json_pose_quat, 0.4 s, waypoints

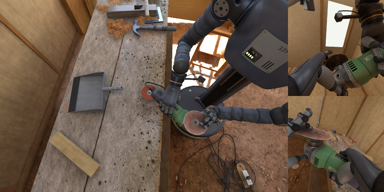R 437 -83 129, 19 37 -91, 92 26 30, 31, tips 22 22 122, 20 73 125, 4 63 124, -12 65 121, -27 70 109. L 414 28 181, 99 -3 17, 17 0 -99, 96, tips 18 15 121, 24 -133 108, 3 -86 125, -14 -86 123, -36 -121 89. Camera 659 -17 793, -23 -31 -92, -77 63 -1
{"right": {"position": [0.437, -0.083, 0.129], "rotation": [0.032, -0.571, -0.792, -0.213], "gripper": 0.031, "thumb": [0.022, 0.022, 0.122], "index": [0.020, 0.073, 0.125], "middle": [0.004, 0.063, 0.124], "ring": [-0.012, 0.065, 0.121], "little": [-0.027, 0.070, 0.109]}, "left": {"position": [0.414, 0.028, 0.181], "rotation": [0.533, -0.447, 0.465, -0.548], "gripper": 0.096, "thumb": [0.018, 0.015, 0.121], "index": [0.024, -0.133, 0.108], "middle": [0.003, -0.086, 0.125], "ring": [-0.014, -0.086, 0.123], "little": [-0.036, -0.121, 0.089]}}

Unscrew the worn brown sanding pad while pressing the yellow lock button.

{"right": {"position": [0.432, -0.082, 0.135], "rotation": [0.033, -0.589, -0.776, -0.223], "gripper": 0.016, "thumb": [0.023, 0.073, 0.097], "index": [0.020, 0.042, 0.114], "middle": [0.005, 0.055, 0.119], "little": [-0.027, 0.068, 0.109]}, "left": {"position": [0.411, 0.023, 0.179], "rotation": [0.587, -0.498, 0.416, -0.484], "gripper": 0.095, "thumb": [0.005, -0.002, 0.123], "index": [0.024, -0.133, 0.109], "middle": [0.007, -0.069, 0.122], "ring": [-0.013, -0.073, 0.121], "little": [-0.036, -0.121, 0.088]}}
